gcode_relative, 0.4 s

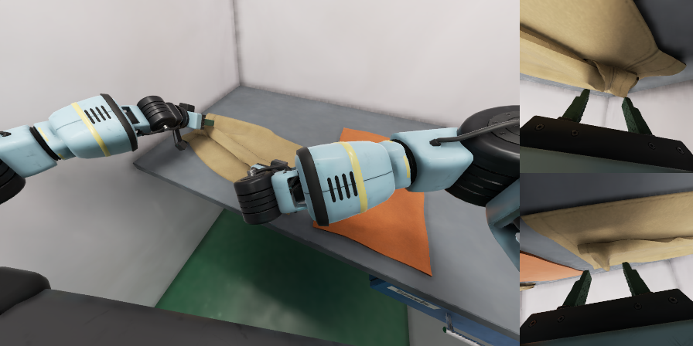R 543 -9 876, 80 -21 -56, 25 97 0, 57. L 758 302 880, 81 -15 -56, 19 98 1, 59. Base. Head 8 48. Camera 216 11 1231, 66 9 -74, 14 -99 0

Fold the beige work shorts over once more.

T1 G91 G1 X-0.7 Y0.4 Z2.4 A0.0 B0.0 C0.0 S59.5
T2 G91 G1 X-1.9 Y0.3 Z2.9 A-0.2 B0.0 C0.0 S60.0
